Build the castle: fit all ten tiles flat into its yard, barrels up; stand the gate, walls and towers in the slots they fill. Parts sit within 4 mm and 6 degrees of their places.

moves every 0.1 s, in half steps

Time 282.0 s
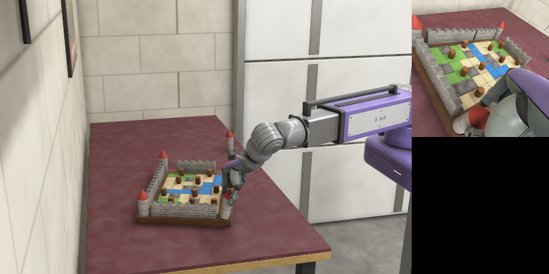C518 R520650564482597487458505591008t515525622i515565623m507532572r492529566l483531558e565600560

R503500503504500493500
R492502498506500483500
R485504494509500480500
R485506494509500480500
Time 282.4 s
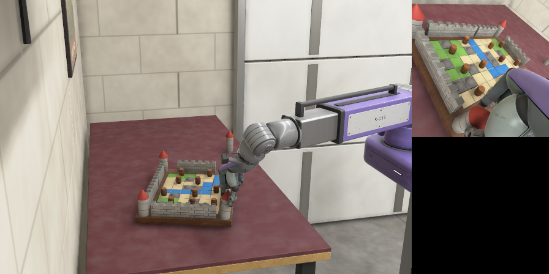C518 R519651563493599491458505591008t515525622i515565623m507532572r492529566l483531558e560599558

R487506495509500481500
R490506498505500487500
hold
R500500502500500498500
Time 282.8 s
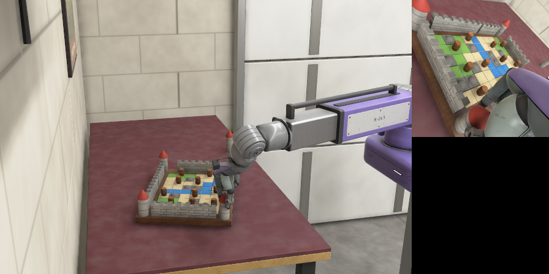C518 R517652563501600495459505591008t515525622i515565623m507532572r492529566l483531558e553600555

hold
hold
Rt501504499i501498499r500500499l500500501
R501498502t500501500i500501500r500500499l499500500
Rt500499500r499500500l501500500
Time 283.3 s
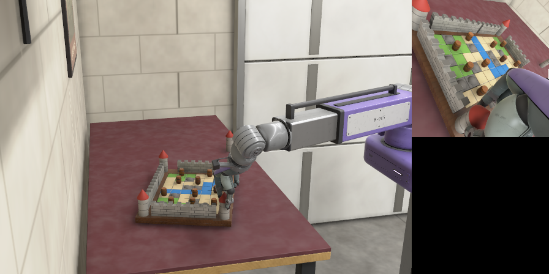C518 R517652563501600495459505591008t515525622i516565623m507532572r492529566l483531558e553600555

Rr499500500l501500500
Rt500498500i499500500r500500501l501500500
Ri500501500r501500500
Rt500495500i500505500m500500501l500500501
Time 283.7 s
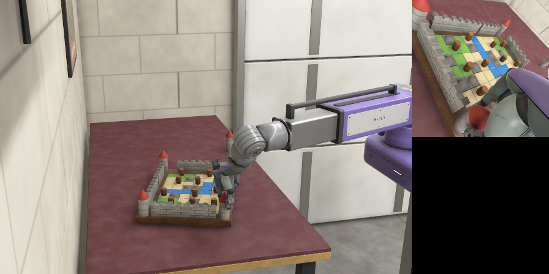C518 R517652563501600495459505591011t515523622i515567623m507532572r492529567l483531558e553600555

Rt500493500i500510500m500502505r500500503l500500502
Rt500495500m500501506r499501505l499500508
Rt500498500r499501506l500500506
Rt500501500m499500507l500501505
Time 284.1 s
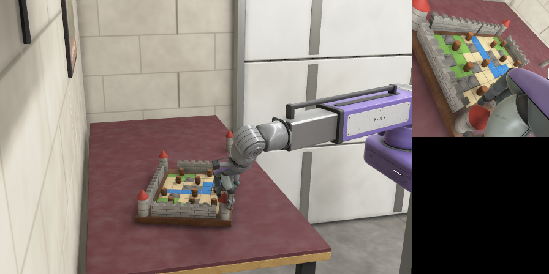C518 R517652563501600495459505591022t515518622i515576623m507533577r492530571l482531563e553600555

R500496502m499501506r500501503
R500484502m499501505r500501503l500501502
R501468502m500501503r500501503l500501503
R501446502m500501503r499501503
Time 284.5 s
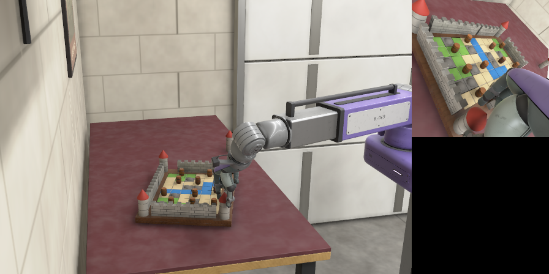C518 R517649563501600495459505591021t515519622i515577623m506534583r492531575l482532566e553597555

R502434509i500499500r499500503l500501505
R504438542500502500500m500501502
R507452582502504500500m500502501r500500501l500500502
R510470607502504500500l500500501
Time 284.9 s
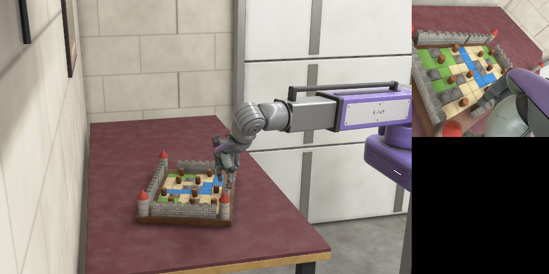C518 R518637571501600495460505592022t515519622i515576623m506535586r491531579l482532570e554588561

R510480613502504500500m500501501l500500501
R510488615502504500500
R509490617502506500500
R509492617
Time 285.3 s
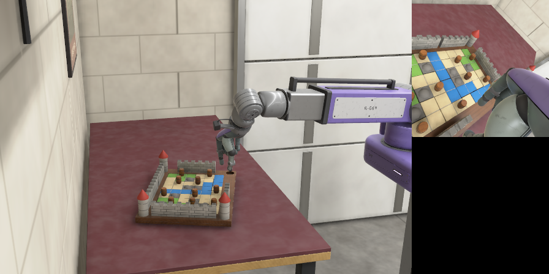C518 R519634593501600496463504593022t515519622i515576623m506536587r491532579l482532570e556586580

R509492617502504500500
R510494615502504500500
R510496615502504500500
R510496615502504500500
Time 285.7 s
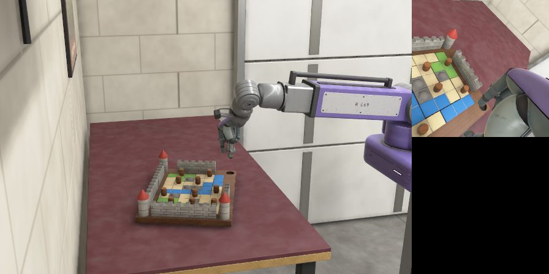C518 R521634614501600496465504593022t515519622i515576623m506536587r491532579l482532570e559585599

R510498615504504501500
R510498615504504501500
R510500615502504500500
R507500617502504500500
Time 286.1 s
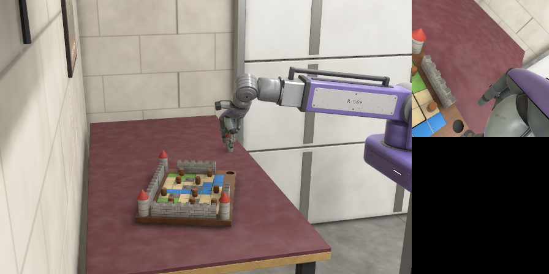C518 R523633640500600497467503594022t515519622i515576623m506536587r491532579l482532570e561585618

R509502617502504499500
R510502615504504501500
R508502613504504501500
R508504615502504500500
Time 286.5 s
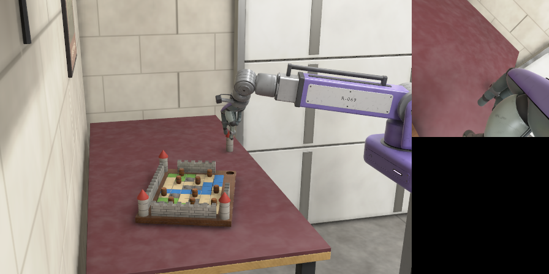C518 R525634661500600497470502595022t515519622i515576623m506536587r491532579l482532570e561586636

R508506615502504500500
R510506615504504501500
R510506613504504501500
R508510615502506500500
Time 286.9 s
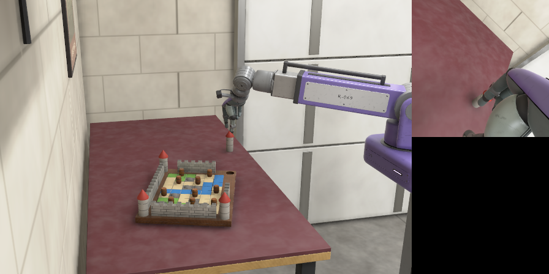C518 R527635687500600498472502596022t515519622i515576623m506536587r491532579l482532570e562587655

R506512612502506500500
R506516604
R508518588504504501500
R505520567504504501500
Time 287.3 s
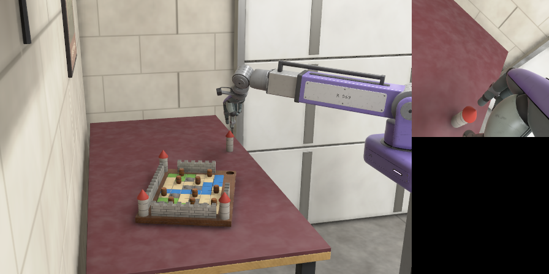C518 R528638708500600499475501597022t515519622i515576623m506536587r491532579l482532570e561590672

R503520546
R501514521
hold
R500500500
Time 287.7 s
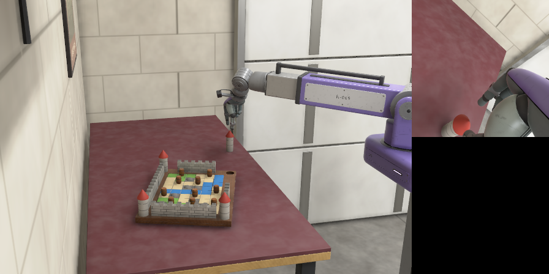C518 R529641714500600500476500597022t515519622i515576623m506536587r491532579l482532570e561592676

R500498500
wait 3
R500498498
hold
hold
R500500498
hold
hold
